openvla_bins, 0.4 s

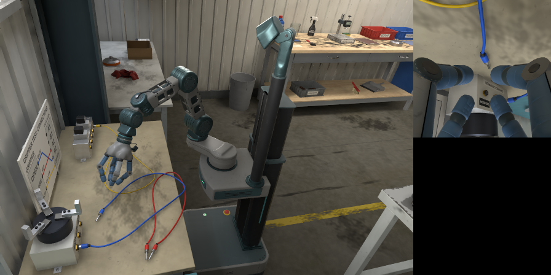R -384 170 1143, -31 95 3, 41 17 -90, 36, tips 0 -27 157, 27 0 157, 0 28 158, -27 0 158. Base. Camera 928, 7 -83 -56

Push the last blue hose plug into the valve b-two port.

127 131 133 129 124 125 58 128 128 128 128 128 128 128 128 128 128 128 128 128 128 128
